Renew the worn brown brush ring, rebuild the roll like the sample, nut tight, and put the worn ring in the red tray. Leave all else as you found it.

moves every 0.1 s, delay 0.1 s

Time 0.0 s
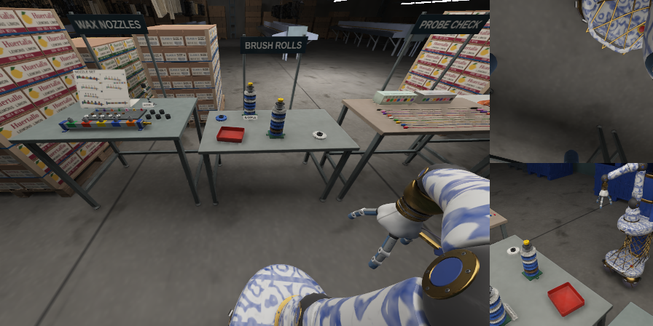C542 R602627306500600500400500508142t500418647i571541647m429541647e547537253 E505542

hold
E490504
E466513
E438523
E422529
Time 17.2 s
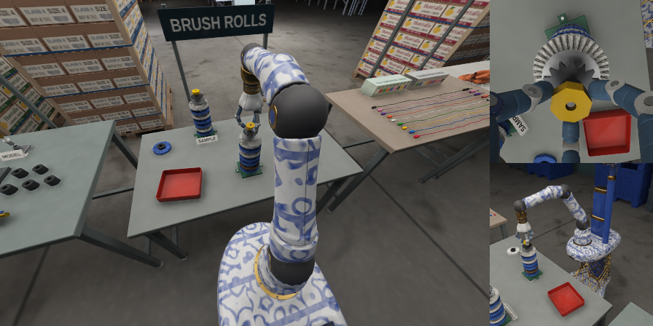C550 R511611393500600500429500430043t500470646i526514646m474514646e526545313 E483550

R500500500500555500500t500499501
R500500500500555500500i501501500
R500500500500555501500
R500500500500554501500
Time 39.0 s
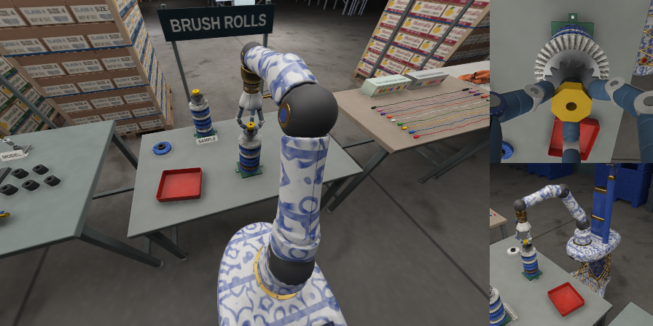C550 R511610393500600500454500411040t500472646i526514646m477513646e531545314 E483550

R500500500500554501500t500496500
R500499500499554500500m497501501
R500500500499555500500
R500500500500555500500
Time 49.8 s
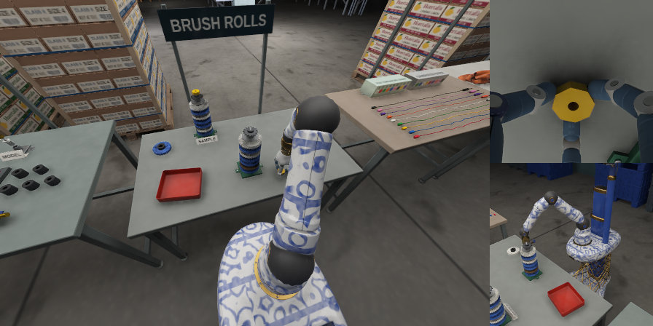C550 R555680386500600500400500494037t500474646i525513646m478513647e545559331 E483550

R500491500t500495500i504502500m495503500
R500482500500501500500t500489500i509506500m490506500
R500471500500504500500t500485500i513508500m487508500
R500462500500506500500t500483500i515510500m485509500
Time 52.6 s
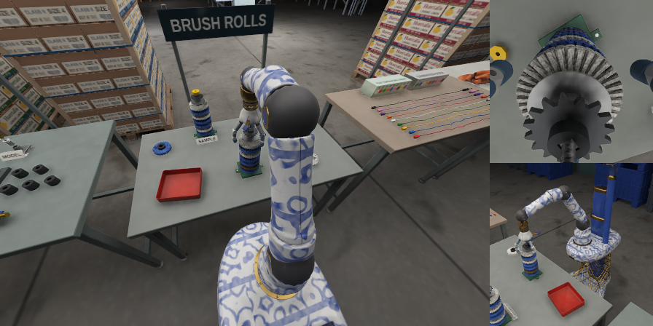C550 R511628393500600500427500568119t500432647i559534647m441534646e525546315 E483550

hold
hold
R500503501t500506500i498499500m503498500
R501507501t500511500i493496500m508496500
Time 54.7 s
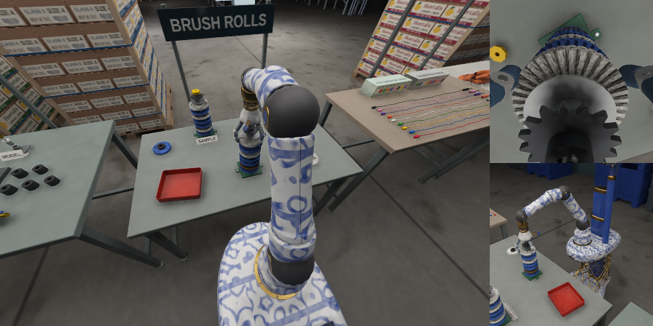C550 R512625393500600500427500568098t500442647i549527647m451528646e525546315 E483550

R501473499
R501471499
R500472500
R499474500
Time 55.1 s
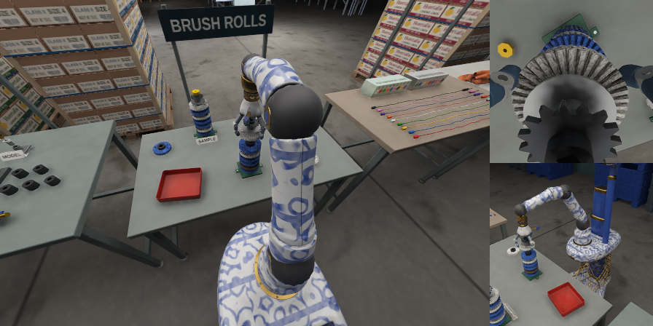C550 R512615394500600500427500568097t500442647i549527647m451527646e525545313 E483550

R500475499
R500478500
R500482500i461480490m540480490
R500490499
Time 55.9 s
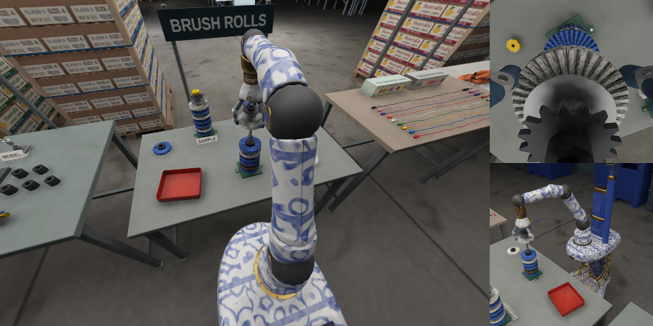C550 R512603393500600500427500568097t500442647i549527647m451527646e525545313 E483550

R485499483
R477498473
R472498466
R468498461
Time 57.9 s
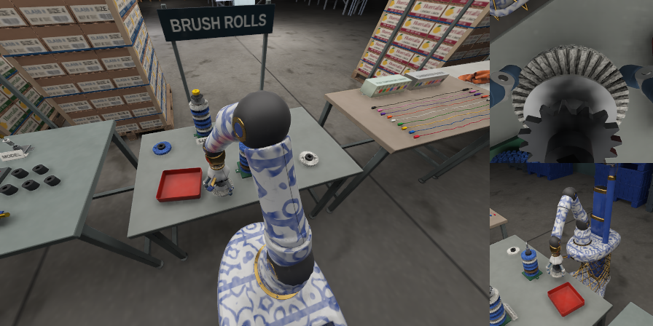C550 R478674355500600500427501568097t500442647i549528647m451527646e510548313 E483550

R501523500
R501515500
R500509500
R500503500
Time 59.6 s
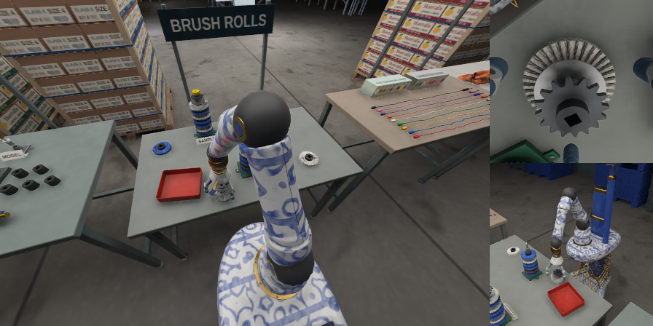C550 R479667355494600506429491569130t500426647i563537647m437536647e515543307 E483550

R507453497505499506500
R511454496505499506500
R516455495506500506500
R524460493506500506500
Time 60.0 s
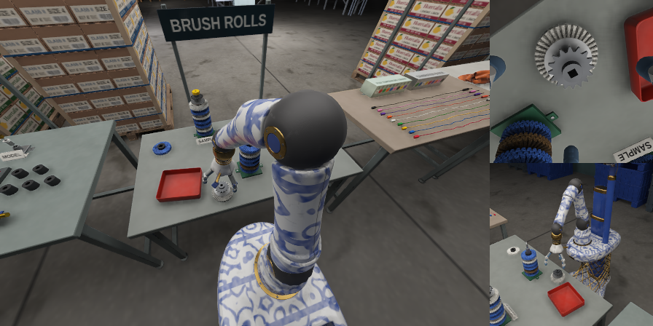C550 R483646353484598515430478568132t500426647i564537647m436537647e526536287 E483550

R532466494505499505500
R538472502503499504500
R540479512502500503500
R540488524501500501500
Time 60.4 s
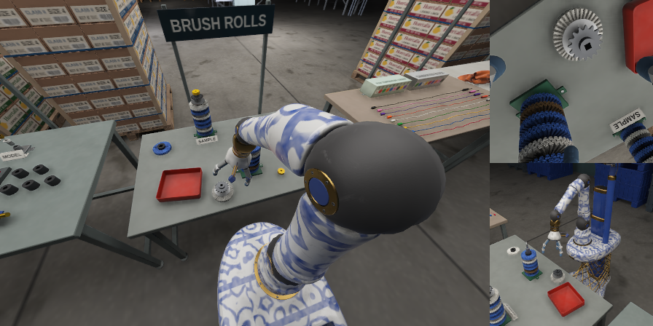C550 R499633354477595521431469565132t500426647i564537647m436537647e532534272 E483550

R538496533
R535500538
R535501538
R533501539
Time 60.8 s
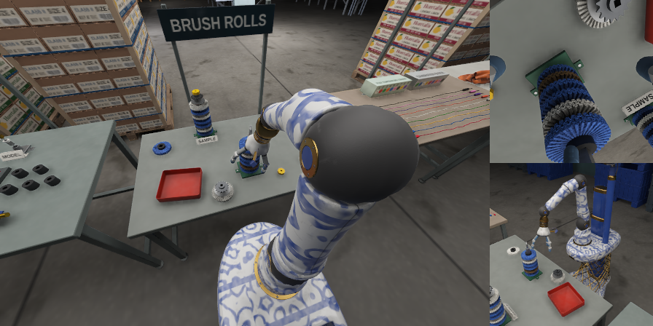C550 R515632370477595521431469565132t500426647i564537647m436537647e532535285 E483550

R526501539
R508503537
R491507532
R488512519
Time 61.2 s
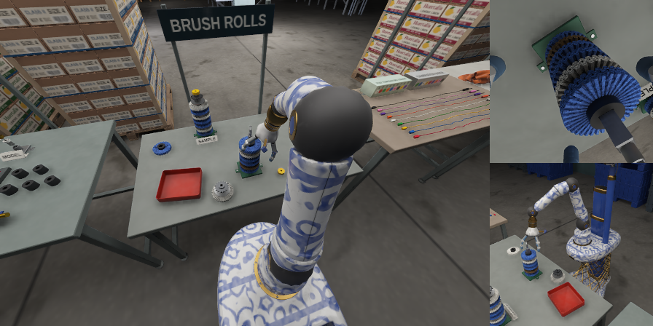C550 R520634386477595520431469565132t500426647i564537647m436537647e531539300 E483550

R494516506
R498511501
R499503500
hold
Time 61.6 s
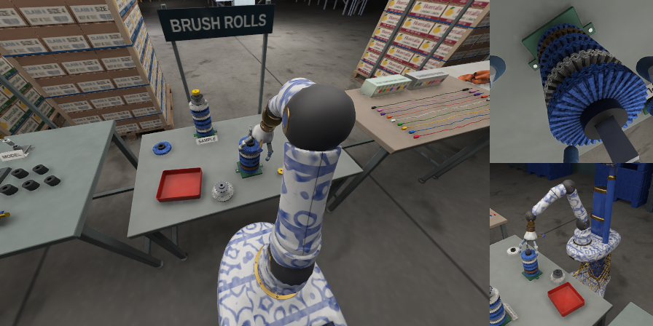C550 R518638388477595521431469565132t500426647i564537647m436537647e531540303 E483550

hold
R500504500t500503500i499499500m502499500
R500507500t500509500i494496500m506497500
R500505500t500512500i491495500m509495500
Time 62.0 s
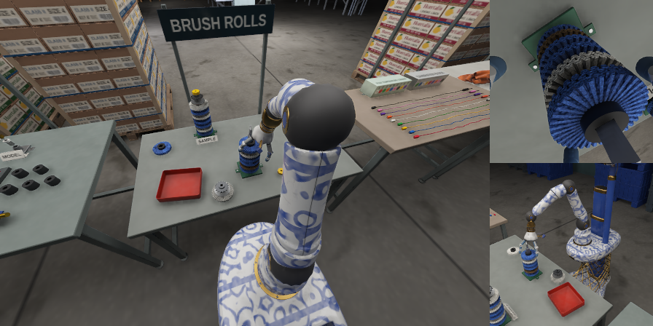C550 R518640387477595521431469565121t500432647i560535647m440534647e531540303 E483550

Ri491495499m509495499
Rt500506500i502501500m499501500
Rt500504499i503502500m498502500
Rt500495500i494497501m506497501
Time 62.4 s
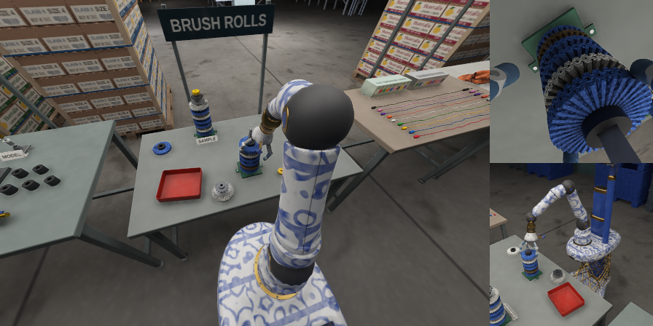C550 R518640388477595521431469565117t500440647i561534647m440534646e531540304 E483550

Rt500499501i485492501m515492501
Rt500507501i478488500m521488500
Rt500511501i478489501m522488501
hold
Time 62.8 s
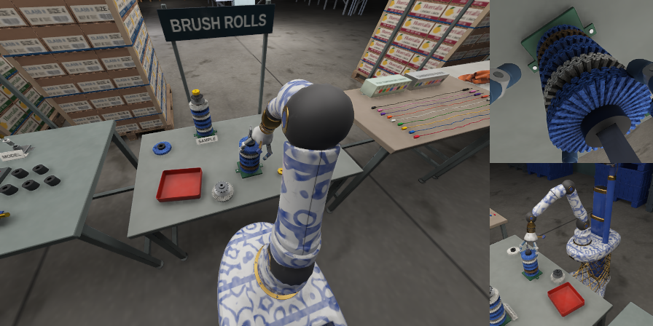C550 R518640388477595521431469565107t500444648i557530647m442530646e531540304 E483550

R501499499t500503500
R499495500503500503500i479492500
R498488501505500505500
R499477501
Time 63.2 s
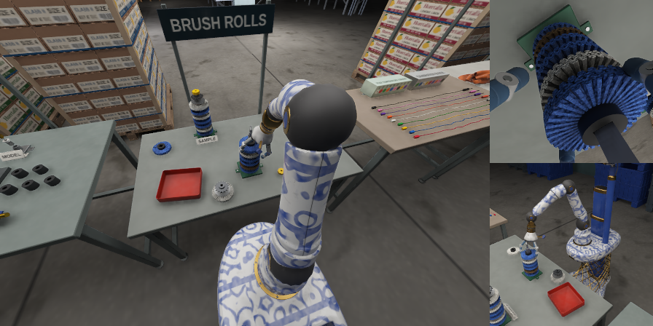C550 R517637388474593525432464564103t500447648i557527647m442526647e532539302 E483550

R499470500501500502500
R499463500
R501458500i480495500
R500456500
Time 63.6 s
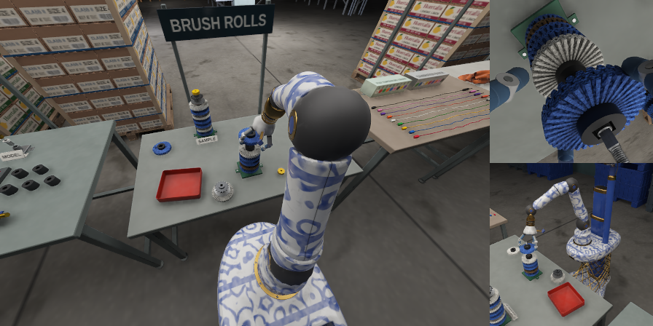C550 R517622388472593526433462563102t500447648i557525647m442525647e532537295 E483550

R500459500
R500466500m521496500
R500476500
R500486500
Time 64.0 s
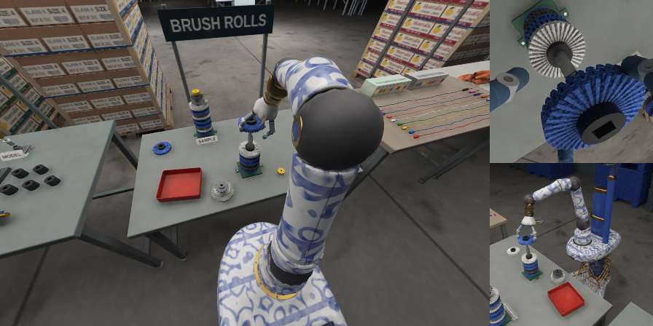C550 R517607388472593526433462564102t500447648i557525647m443525647e532536292 E483550

hold
hold
hold
R509500506500500499500
R520499513499500498500
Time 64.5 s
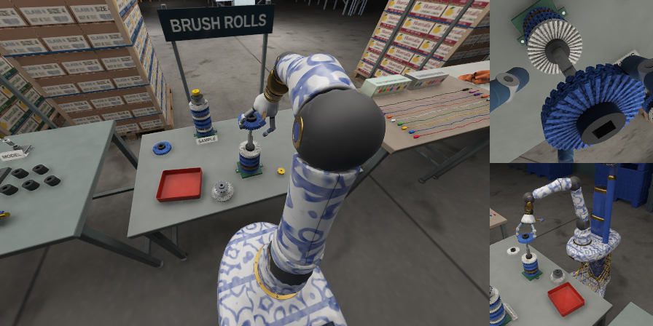C550 R517606389472593525432462563102t500447648i557525647m443525647e532536293 E483550

R530499520498500497500
R537499525497500497500
R541499527497500497500
R543500528497500496500
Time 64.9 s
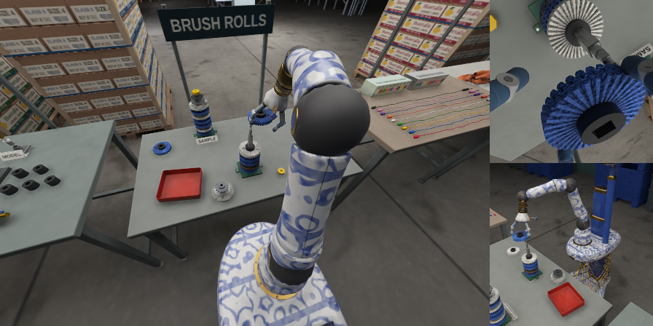C550 R531605398476595522431468565102t500447648i557525647m443525647e535541306 E483550

R542505527497501496500
R538513525497501496500
R530527520497500496500
R521539514497500496500e502516523
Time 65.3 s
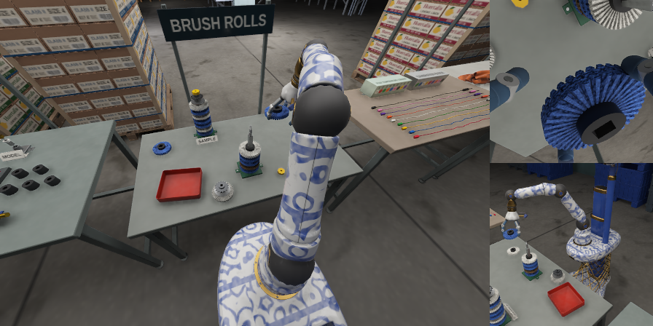C550 R549609409482597516429476567102t500447648i557525647m443525647e540550321 E483550

R512545509498501496500e498513517
R505548505498501496500e497511513
R502549501497500496500
R500549501497500496500
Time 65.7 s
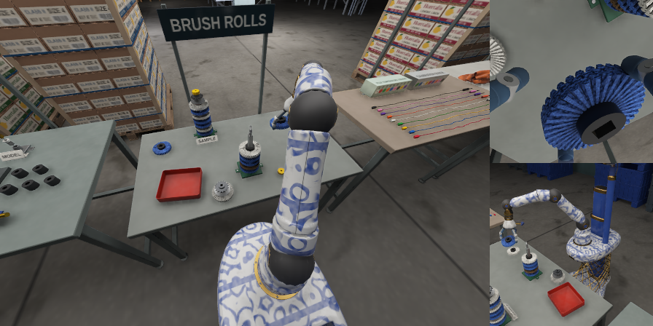C550 R554630412488599512429483568102t500447648i557525647m443525647e539556329 E483550

R499549500497500496500
R499550500497500496500
R500550500497500496500
R499548500497501496500
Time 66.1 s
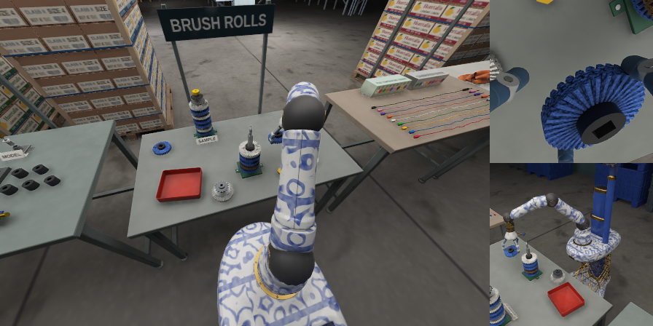C550 R554655412494600506428492568102t500447648i557525647m443525647e538563336 E483550

R499547500497501496500
R500545501498500496500
R500537501498500497500
R499527500498500498500
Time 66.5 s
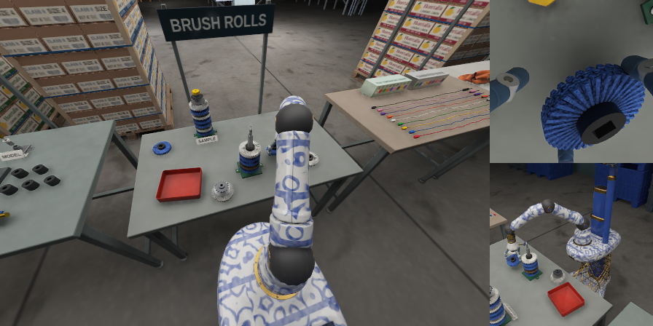C550 R554673412499600502428498569102t500447648i557525647m443525647e536572343 E483550

R499517499
R500510499
R500505500
hold
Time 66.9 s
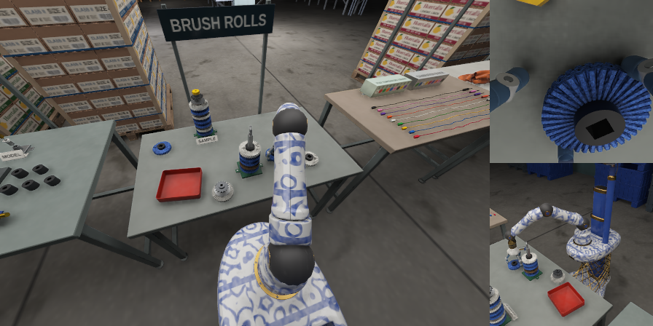C550 R554680412500600500428500569102t500447648i557525647m443525647e536575345 E483550

hold
R500499500500502500500t500499500i480495500m520495500
R500498500500503500500t500495500i486499501m514499501
Rt500486500i498506502m502506502
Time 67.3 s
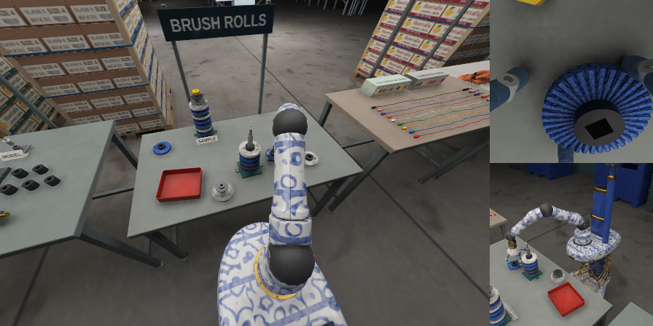C550 R554680412500600501429500570102t500447648i557525647m443525647e536575345 E483550

Rt500481499i506511500m493511500
Rt500485498i508509499m492509499
Ri507508498m493508498
Ri503504499m497504499
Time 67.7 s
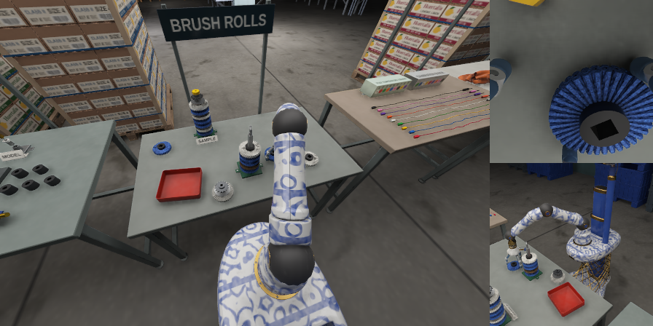C550 R554680412500600501430500571128t500428647i563535647m437535647e535575345 E483550

R500498500t500499500i500502500m500502500
R501489499502500502500i499500500m501500500
R502478499504499504500
R502465499506499507500
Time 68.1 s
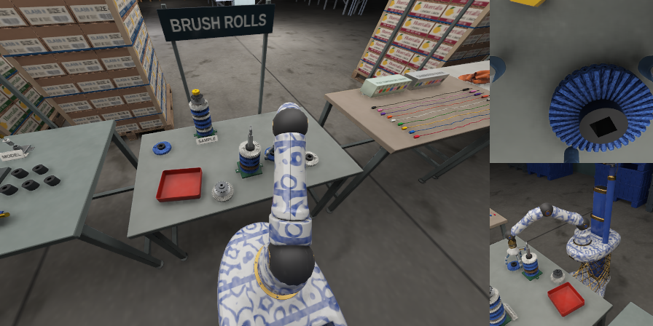C550 R554675412497600504429496571132t500426646i564537646m436537647e537571342 E483550

R501456499508499509500
R500452497509498510500e511471474
R499450495509498510500
R495451492507499508500
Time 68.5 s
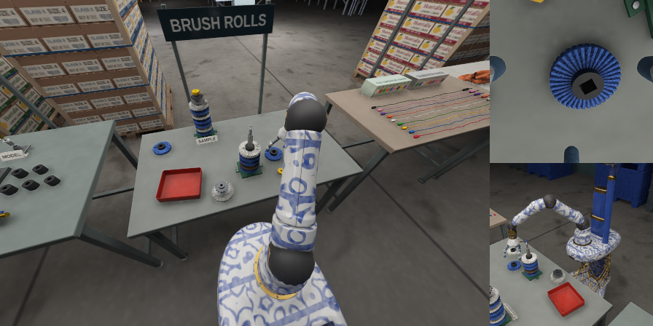C550 R554657412485598515429479568132t500426646i564537646m436537647e542558331 E483550

R490455487505499506500
R479468476503499504500
R470483467
R465493463
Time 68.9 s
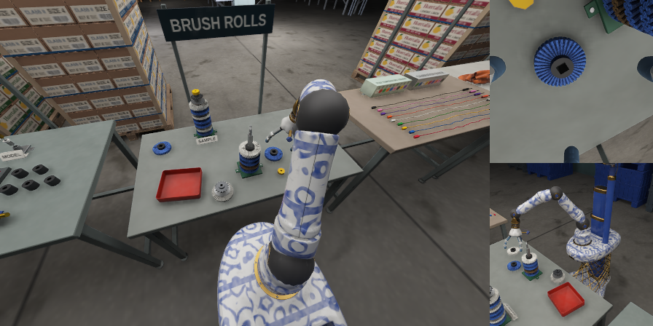C550 R547641404477595522431468565132t500426646i564537646m436537647e540547316 E483550

R463498462
R461500462
R461501467
R462503486
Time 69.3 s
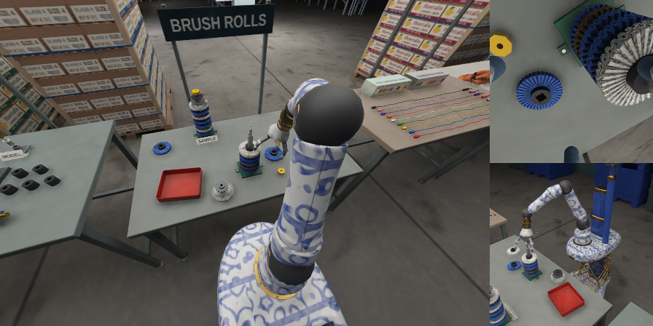C550 R530640387477595522431468565132t500426646i564537646m436537647e534539302 E483550

R465506504
R478513509
R491516505
R498511501
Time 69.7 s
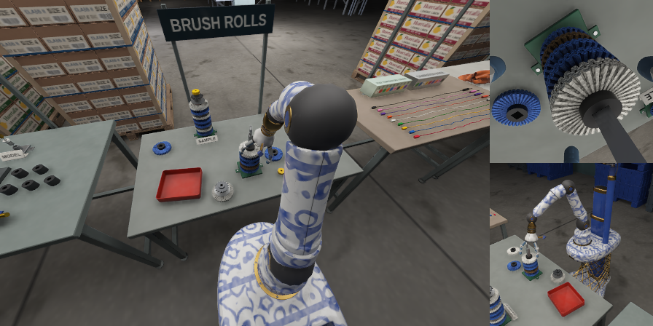C550 R518645387477595521431469565132t500426646i564537646m436537647e531541305 E483550

R500503501500500500500
hold
hold
R500504500t500503500i497498500m502498500
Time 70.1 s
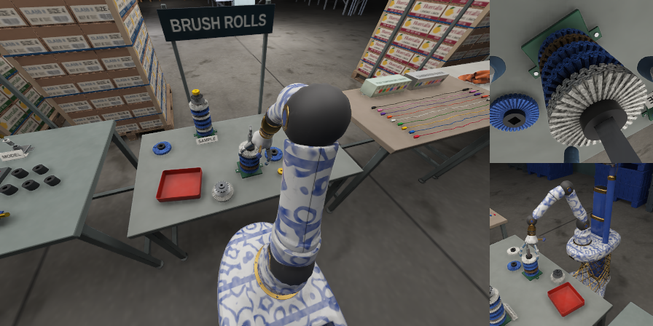C550 R518646388477595521431469565132t500426646i564537646m436537647e531541306 E483550

R500507499t500508500i492495500m507496500
R500505500t500511500i489493500m510494500
Rt500509500i490494500m510494500
Rt500506500i500500501m499501500
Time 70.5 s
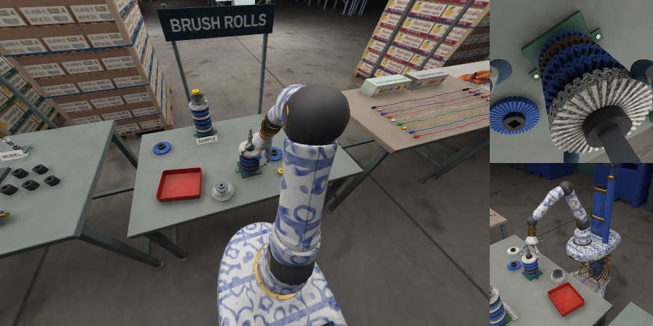C550 R518648387477595521431469565116t500435647i558533646m441533646e532541307 E483550

R501500499i497500501m502500501
Rt500496501i491496501m508497501
Rt500500501i484492501m516492501
Rt500507501i478488500m522488501
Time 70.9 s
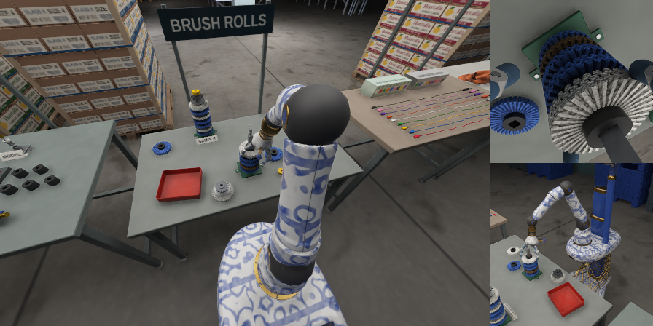C550 R518648387477595521431469565115t500437647i557532646m441533646e532541307 E483550

Rt500509501i478489500
Rm521490501
R501499500
R499495501502500502500t500501500
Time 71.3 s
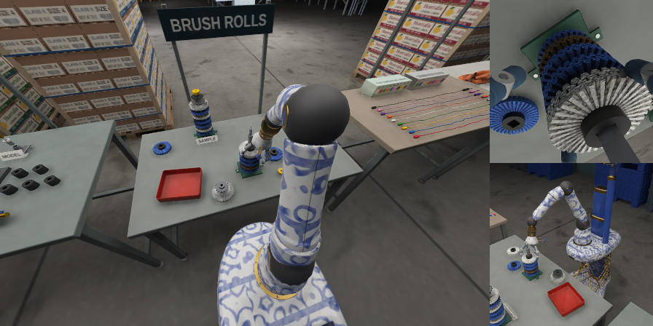C550 R518647388477595522431469565106t500445648i556529646m442530647e532541307 E483550

R497488502504500505500
R498479501503500504500
R499473500502500502500m521495500
R500465500
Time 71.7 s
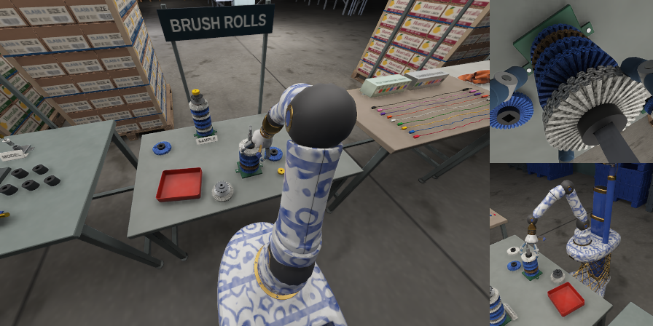C550 R517641388473593525432463564103t500446648i556525646m442526647e532539302 E483550

R500459500
R500458500
R500458500
R500458500
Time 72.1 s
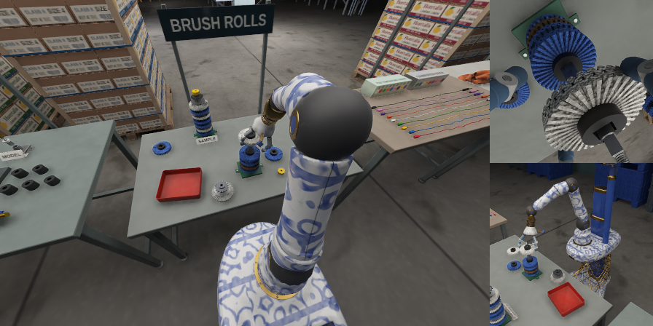C550 R517623388473593526432462563103t500446648i556525646m442526647e532537295 E483550

R500460500
R500468500
R500476501
R500487501
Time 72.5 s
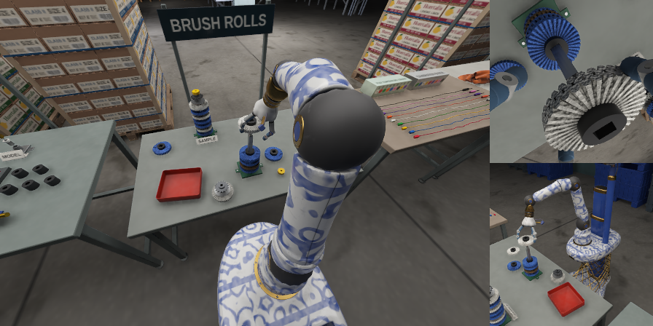C550 R517608388473593526432462563103t500446648i556525646m442525647e532536292 E483550

R500496500
hold
hold
R510500506
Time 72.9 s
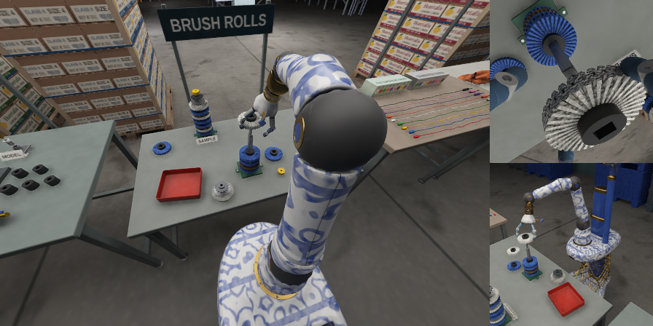C550 R517606388473593526432462563103t500446648i556525646m442525647e532536291 E483550

R521500513499500500500
R532499521499500499500
R539499525
R543500527499500499500
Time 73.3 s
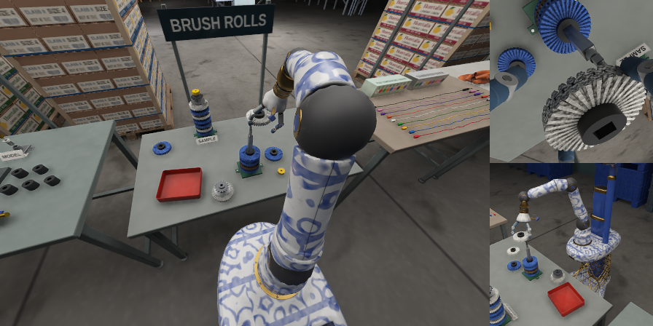C550 R530605397474593525432464564103t500446648i556525646m442525647e535539301 E483550

R545501528499500499500
R542508527499500498500
R539518524
R530532519500501499500
